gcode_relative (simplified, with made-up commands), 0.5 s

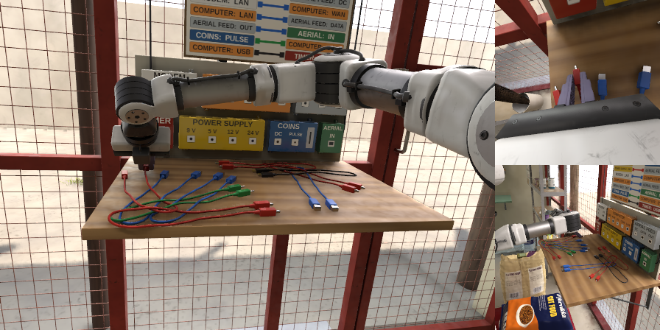R 905 2 26, 58 -40 -71, -56 -83 1, 12. Base. Camera 254 361 231, 65 -71 -26, -72 -69 7

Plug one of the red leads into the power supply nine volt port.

G91 G1 X-2.8 Y-71.2 Z60.6 A-0.8 B-1.1 C-0.8 S0.0
